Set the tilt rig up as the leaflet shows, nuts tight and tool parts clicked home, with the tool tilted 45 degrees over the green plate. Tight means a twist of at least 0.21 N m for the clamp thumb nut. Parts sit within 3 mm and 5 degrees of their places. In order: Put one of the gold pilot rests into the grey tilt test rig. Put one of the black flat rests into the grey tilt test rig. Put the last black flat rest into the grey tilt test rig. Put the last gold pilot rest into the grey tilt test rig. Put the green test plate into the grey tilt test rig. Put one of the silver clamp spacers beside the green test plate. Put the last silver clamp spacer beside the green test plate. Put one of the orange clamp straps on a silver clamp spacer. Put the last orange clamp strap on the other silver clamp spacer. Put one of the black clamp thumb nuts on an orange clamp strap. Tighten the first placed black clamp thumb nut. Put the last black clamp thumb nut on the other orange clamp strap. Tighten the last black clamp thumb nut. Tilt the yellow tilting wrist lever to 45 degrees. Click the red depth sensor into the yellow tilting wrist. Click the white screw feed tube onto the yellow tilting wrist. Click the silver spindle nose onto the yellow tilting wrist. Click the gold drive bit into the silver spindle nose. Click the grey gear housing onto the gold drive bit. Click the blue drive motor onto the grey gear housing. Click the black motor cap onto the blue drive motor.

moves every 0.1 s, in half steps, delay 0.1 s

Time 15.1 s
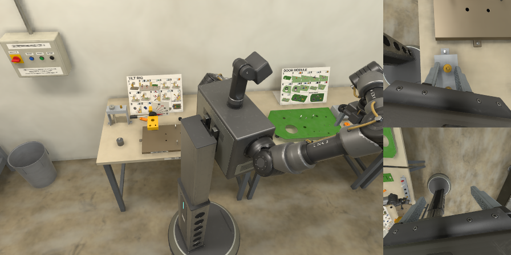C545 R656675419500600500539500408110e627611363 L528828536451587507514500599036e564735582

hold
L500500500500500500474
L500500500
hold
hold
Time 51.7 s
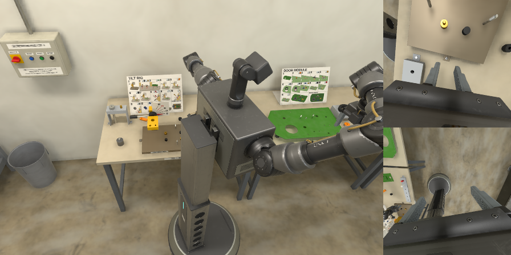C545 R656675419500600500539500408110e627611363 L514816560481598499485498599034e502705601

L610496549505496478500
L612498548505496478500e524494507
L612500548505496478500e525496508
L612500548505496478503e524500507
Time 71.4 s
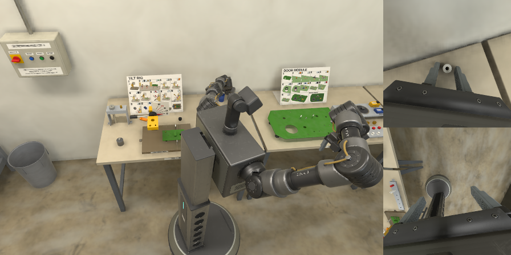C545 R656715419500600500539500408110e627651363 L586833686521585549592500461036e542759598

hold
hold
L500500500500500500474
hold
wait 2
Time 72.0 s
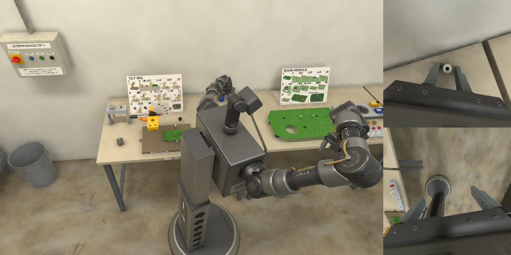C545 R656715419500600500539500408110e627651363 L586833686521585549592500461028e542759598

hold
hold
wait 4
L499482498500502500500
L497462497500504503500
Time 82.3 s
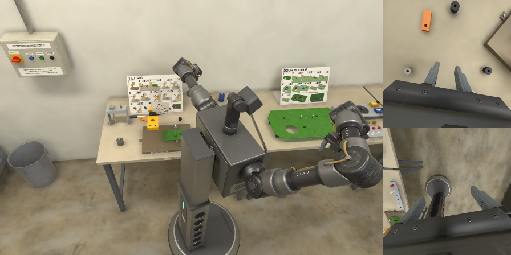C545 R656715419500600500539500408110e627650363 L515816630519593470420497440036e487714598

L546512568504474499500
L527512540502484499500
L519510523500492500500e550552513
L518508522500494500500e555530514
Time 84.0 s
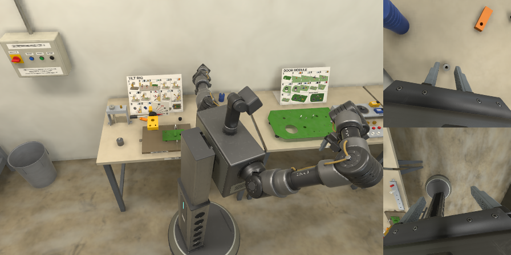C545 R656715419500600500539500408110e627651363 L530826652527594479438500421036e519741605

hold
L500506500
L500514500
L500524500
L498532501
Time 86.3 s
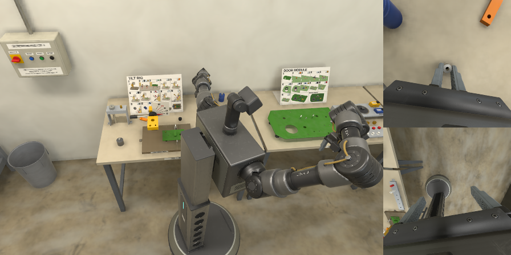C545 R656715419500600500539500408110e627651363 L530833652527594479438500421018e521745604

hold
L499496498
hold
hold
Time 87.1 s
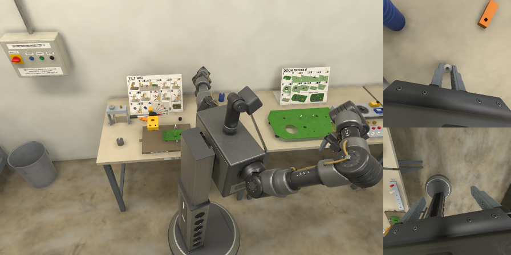C545 R656715419500600500539500408110e627651363 L530830652527594479438500421018e520744604

R500482500e502482499 L500482500e503482500
R500468500e502468499 L500468500e503468500
R500458500e500458500 L500456500e500458500
R499448498e494450502 L500446500e498448501
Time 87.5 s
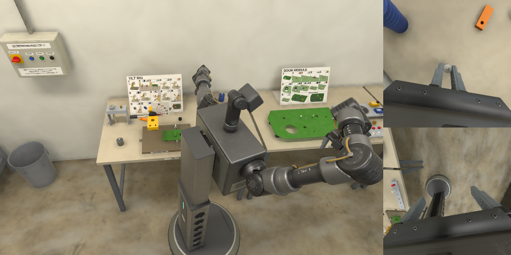C545 R656709419500600500539500408110e627645363 L530824652527594479438500421018e520738604

R499446498e493450504 L499444498e497446503
R500450500e496454501 L499450498e498452501
R500454500e500456500 L500456500e500456500
R502454499e500456500 L502456499e500456500
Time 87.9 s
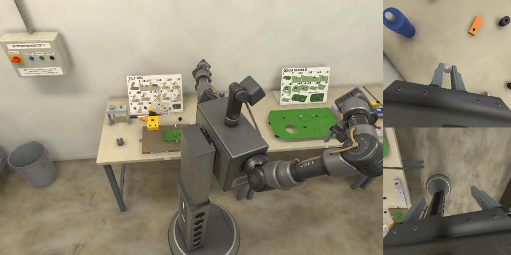C545 R656698419500600500539500408110e626635364 L530814652527594479439500421018e520728604

R502454499e500456500 L502454499e500454500
R500456500e500456500 L500454500e500456500
R499458498e500458500 L500456500e500456500
R499460498e499458498 L500458500e500458500
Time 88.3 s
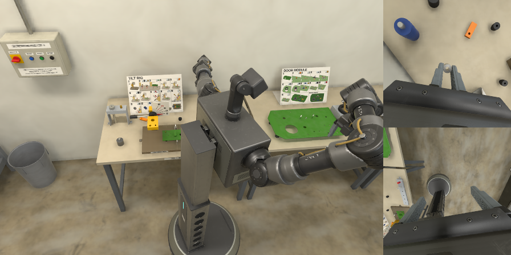C545 R656690419500600500539500408110e626628364 L530805652527594479439500421018e520720605

R500460500e500460497 L499460498e502460499
R500458500e502458499 L499458498e500458500
R500456500e500456500 L502456499e500456500
R500458500e502456499 L500456500e500456500
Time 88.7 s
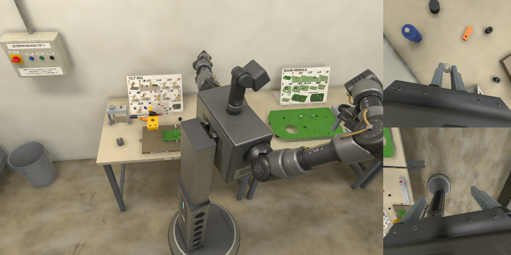C545 R656680419500600500539500408110e626616364 L530795652527594479439500421018e520709605

R500466500e506460495 L500466500e504462499
R500478497e508474494 L500478500e504476499
Re503488497
hold
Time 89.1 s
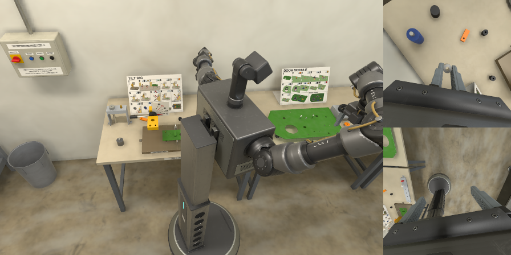C545 R656675419500600500539500408110e628611363 L530790652527594479438500421018e520704604

hold
hold
hold
L496482493501504502500
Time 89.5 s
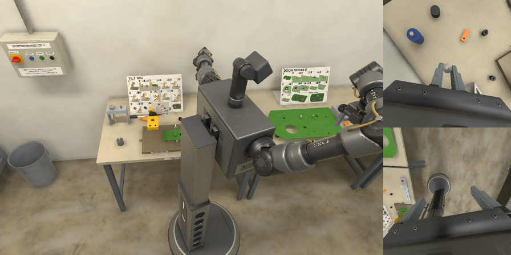C545 R656675419500600500539500408110e627611363 L530791652527594479438500421018e520704604

L493470485501508502500e458464503
L486468467500510500500e406448499
L480470457501512502500e382444485
L475468451506516501500
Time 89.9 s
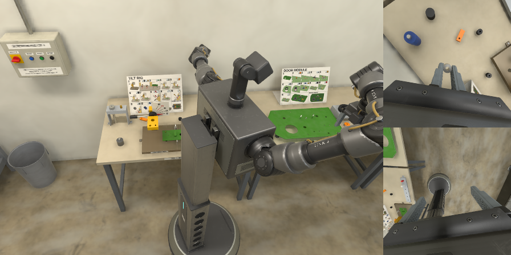C545 R657675419500600500539500408110e627611363 L528786648525594478434500425018e511698604

R497498500 L471478433506522501500
L467488416504526502500
L461498402504532502500
L458504395504536502500
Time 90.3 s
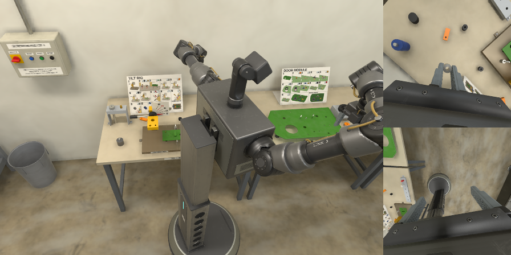C545 R656675419500600500539500408110e627611363 L521782631519596478421502439018e485681597

L454510393503538503500
L452514392501542502500
L452520394501544502500
R500500500 L453522396501544502500
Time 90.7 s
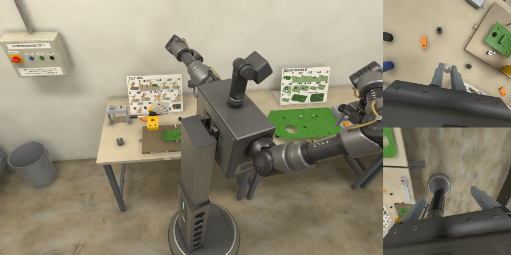C545 R656675419500600500539500408110e627611363 L511785609510597477406502465018e476672592

L453522396501546504500
L455524395500546503500
L455526395500546503500
L455526397497544503500e496504498
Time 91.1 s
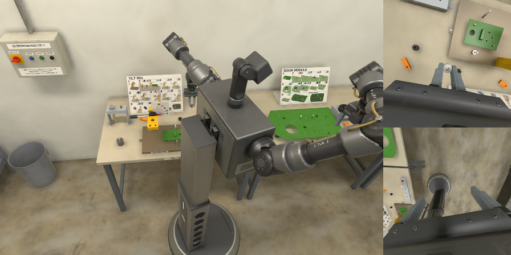C545 R656675419500600500539500408110e627611363 L502791587500597475400500497018e474669590

L455528397497544503500
L457530401496542501500
L456532399494542502500
L456532402494540502500
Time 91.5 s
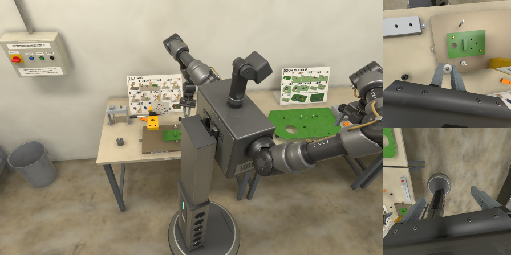C545 R656675419500600500539500408110e627610363 L492797565491596474404499529018e476673592

L457534403494538502500
L457536403494536502500
L461536408494530502500
L463538414496526501500
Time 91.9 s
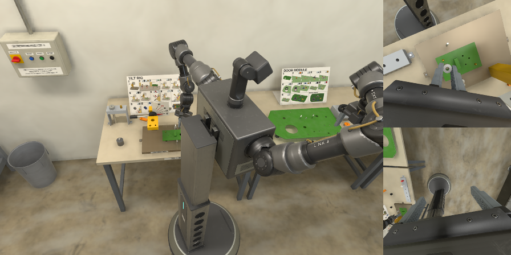C545 R656675419500600500539500408110e627610363 L484805545482595473415499552018e483685597

L470538432496520501500
L479536452496514501500e525570503
L490530475497508500500
L495522488
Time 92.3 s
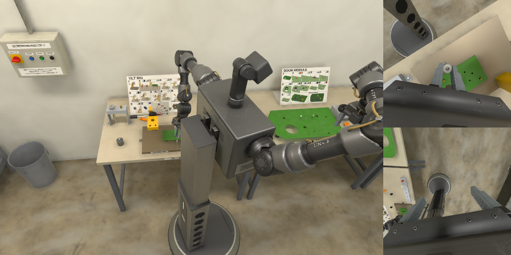C545 R656675419500600500539500408110e627611363 L479812535479594473421500562018e489700598

L500514500
L500506500
hold
hold
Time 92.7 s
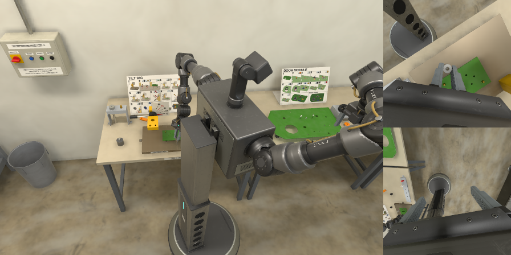C545 R656675419500600500539500408110e627611363 L479814535479594473421500562018e490702598

hold
L501502502
L503506503
L503508503
L501510502
L501512502
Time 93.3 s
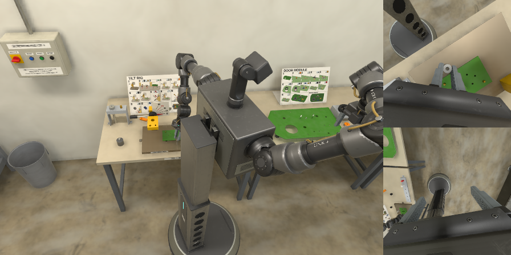C545 R656675419500600500539500408110e627611363 L479815535479594473421500562018e491703598

L502512499
L502510499
L500510500
L500510500
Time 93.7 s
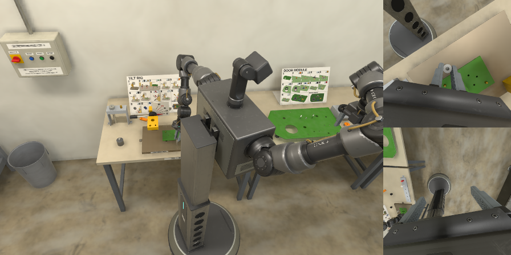C545 R656675419500600500539500408110e627611363 L479818535479594473421500562018e491705598

L500510500
L500510500
L500512500
L500512500
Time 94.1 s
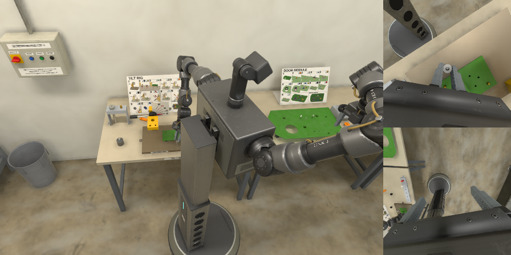C545 R656675419500600500539500408110e627611363 L479820535479594473421500562018e492708598

L500510500
L500510500
L500510500
L500510500
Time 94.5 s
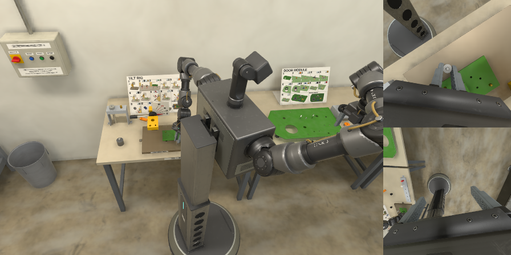C545 R656675419500600500539500408110e627611363 L479823535479594473421500562018e493710597

L500510500
L500510500
L500510500
L500512500
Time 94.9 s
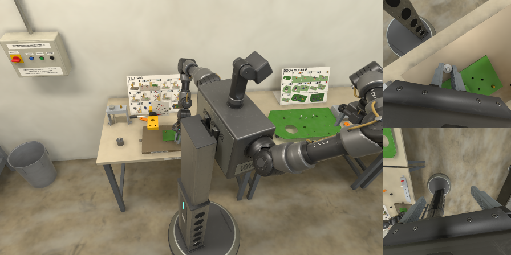C545 R656675419500600500539500408110e627611363 L479825535479594473421500562018e494712597

L500512500
L500510500
L500510500
L500510500
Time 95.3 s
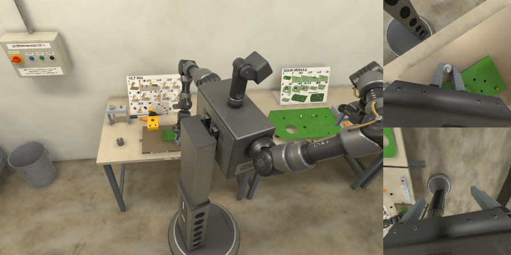C545 R656675419500600500539500408110e627611363 L479827535479594473421500562018e494714597

hold
hold
L500504500500500500514
L500504500500500500511
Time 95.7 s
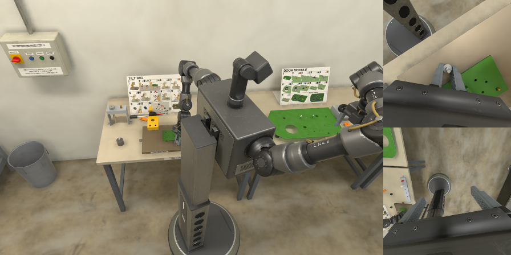C545 R656675419500600500539500408110e627611363 L479828535479594473421500562018e495714596

hold
hold
L500496500
L500482500
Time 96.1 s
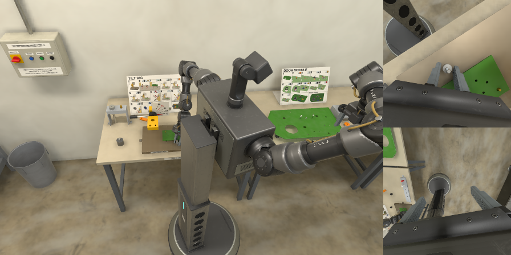C545 R656675419500600500539500408110e627611363 L479829535479594473421500562029e495715596

L504466502
L514456517500494500500
L530454537502484499500
L552464563502474496500
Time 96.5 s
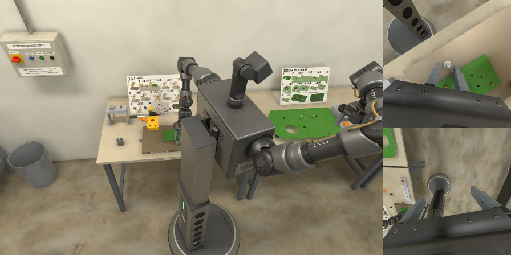C545 R656675419500600500539500408110e627611363 L482820539481594473418500558029e492704598

L566476578500468497511
L573486585500462497500
L575490588500458497500
L575494588499456496500
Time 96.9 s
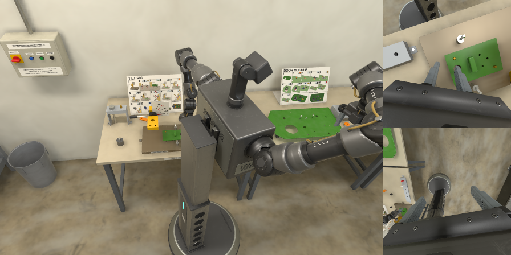C545 R656675419500600500539500408110e627611363 L497816556491595469406502534040e489693599

L576494590497454497500
L575496588495454497500
L576498590495452497500
L576502590493452498500
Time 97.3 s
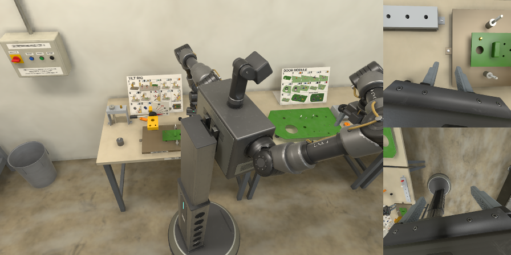C545 R656675419500600500539500408110e627611363 L513815575504594465400505501040e489691599

L577504587490452498500
L578504589490452498500
L578504589490454498500
L575508591489458499500
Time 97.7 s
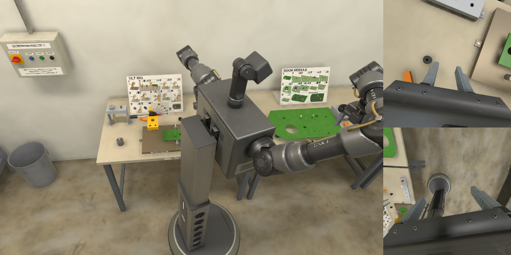C545 R656675419500600500539500408110e627611363 L529816593518591462406505467040e494695601

L572512588489462499500
L570516582489466499500e556546508
L562520573490472500500
L550526558493480501500
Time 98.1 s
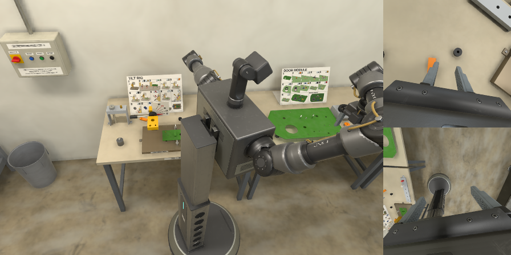C545 R656675419500600500539500408110e627611363 L543819611528587460417501444040e505705602

L532532536496486501500
L514530517
L502522506
L498512501502500499500
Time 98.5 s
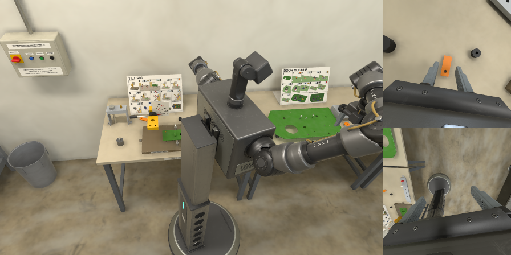C545 R656675419500600500539500408110e627611363 L548825616530587460421499439040e512713601

L499506498
hold
hold
hold
L500506500
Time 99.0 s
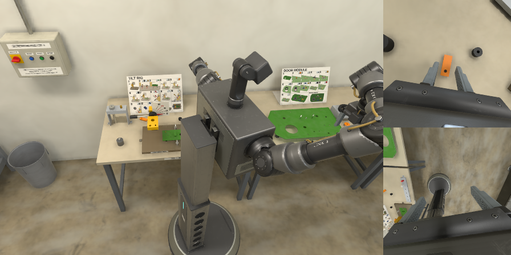C545 R656675419500600500539500408110e627611363 L547826616530587460421500439040e512714601

L500516500
L500528497
L502534499500498500500
L500530497
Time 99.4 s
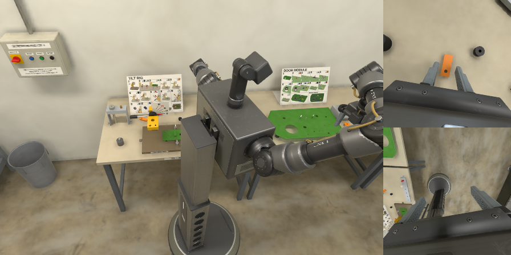C545 R656675419500600500539500408110e627611363 L547830615530587460421500439040e515719600

L502520499
L500510500
L500504500
hold
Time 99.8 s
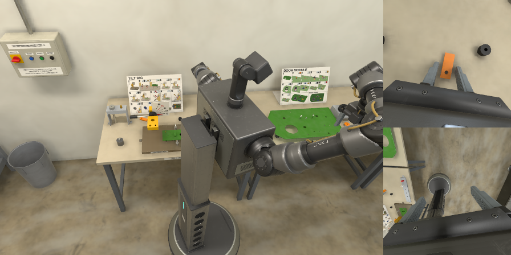C545 R656675419500600500539500408110e627611363 L548834615531587460421500439040e516721599

hold
L500500500500500500474
hold
hold
hold
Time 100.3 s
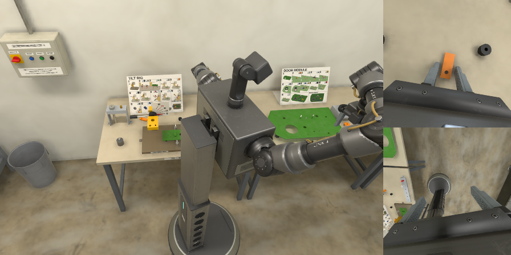C545 R656675419500600500539500408110e627611363 L548834615531587460421500439024e516721599

hold
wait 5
L500490500
L500476497
L501462492
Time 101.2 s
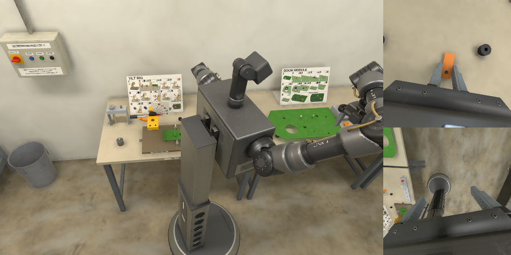C545 R656675419500600500539500408110e627611363 L548833615531587461421500439023e515719599

L499452483
L499444470
L501438460
L500444462
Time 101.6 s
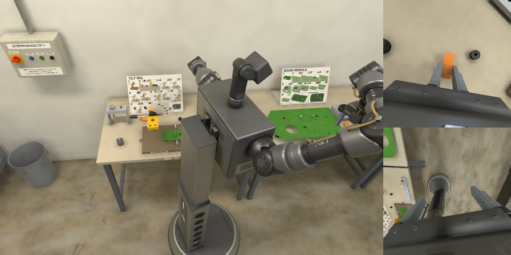C545 R656675419500600500539500408110e627611363 L547824612531587461421500438023e509711601

L499454470
L501468479
L501480486
L501490494
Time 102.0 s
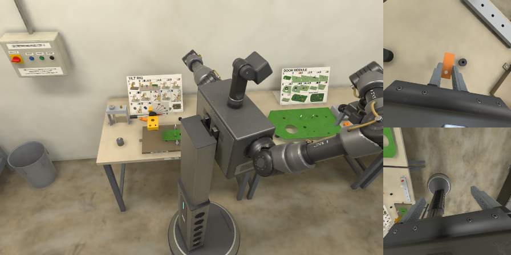C545 R656675419500600500539500408110e627611363 L548814605531587461421500438023e501701602

hold
hold
hold
B500500501
B500500508
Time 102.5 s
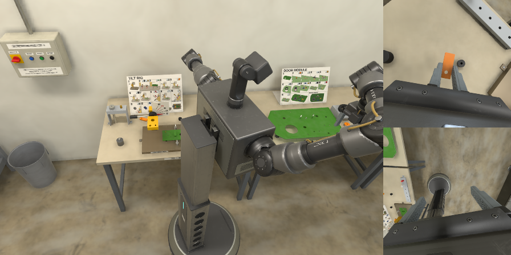C545 R656675419500600500539500408110e627611363 L548813605531587460421500439023e501700602

B500500521
L497500500 B500500537
R498500504 L496500501 B500500551
L494500502 B500500561
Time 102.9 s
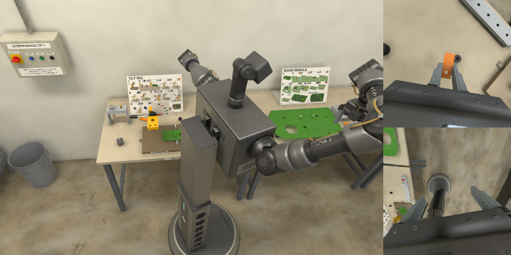C545 R658675428500600500546500411110e635611372 L536813605533587463426500433023e485700598

R498498504 B500500568
L497500500 B500500573
B500500574
R499500498 B500500570
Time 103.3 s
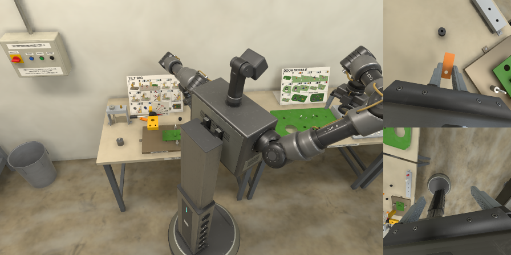C545 R659675454500600500563500422110e648611395 L502814602540587470441500419023e455700584

B500500565
B499500555
B499500544
R502500496 L502498499 B500500529
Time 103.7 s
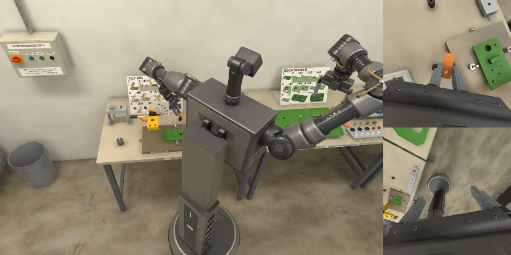C545 R654675477500600500576500435110e654611415 L474814594545586478457500410023e432700569

R503500495 L504498499 B500500513
R506502495 L507498499
L506498501
hold
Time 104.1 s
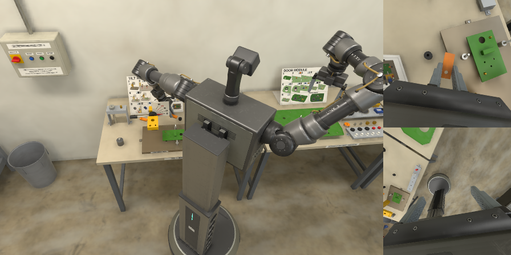C545 R653675481500600500578500438110e655611418 L469814591546587480460500408023e429700567

hold
hold
hold
hold
